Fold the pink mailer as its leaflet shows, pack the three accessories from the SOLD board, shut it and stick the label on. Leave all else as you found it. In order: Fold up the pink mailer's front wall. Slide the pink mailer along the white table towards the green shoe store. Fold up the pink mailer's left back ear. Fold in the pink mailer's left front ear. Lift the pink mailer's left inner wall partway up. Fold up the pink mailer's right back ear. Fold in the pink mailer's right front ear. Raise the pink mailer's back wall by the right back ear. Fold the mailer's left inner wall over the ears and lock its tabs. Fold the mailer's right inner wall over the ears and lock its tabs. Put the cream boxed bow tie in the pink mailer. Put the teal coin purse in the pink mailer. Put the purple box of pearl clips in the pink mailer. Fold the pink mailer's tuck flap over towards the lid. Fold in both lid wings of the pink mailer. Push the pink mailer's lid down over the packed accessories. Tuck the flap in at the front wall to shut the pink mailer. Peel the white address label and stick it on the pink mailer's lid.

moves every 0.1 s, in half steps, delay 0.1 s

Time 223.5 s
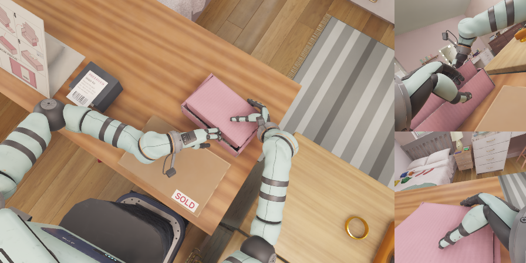C576 R538726322426555540562531572080t509488602i518588605m503582606e542716217 L513725296561579506429558459032t513482604i518439605m503436604e399701308

R495512496523500482500 L461452509m499492501e469462526
R495512496521500483500t491509499m501493499 L462452512m501506500e468460523
R495514496515500485500t494508500m501499500 L467462512m501510500e471468516
R495514498511500490500t492509500m501502500 L479474508m501509500e481478509
Rt492509501m500505501 L489488504e491490505
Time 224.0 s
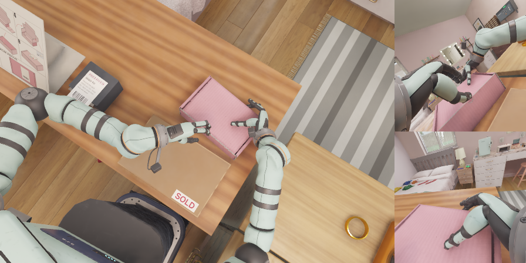C576 R538727322433557548564513575078t507490603i518587605m504573606e540720213 L504715299561579505429557459032t513482604i518439605m503436605e392694313

Rt493509501m500507500 L495494502e497496503
Rt493509501m500510500 Lm500501500e499498502
Rm500511499 L499498502
Rt492510501m500509499
Rt492511501
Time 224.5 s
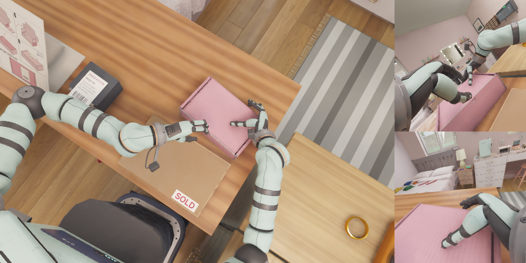C576 R538728321433556548564513576080t511489603i518587605m504586606e539721212 L504714299561579505429557459030t513482604i518439605m503439605e391692314

hold
Rt493511501
hold
Rt493510501
Rt493508500
Rt493506500
Rt492505499
R497506503502502496500t490505499
hold
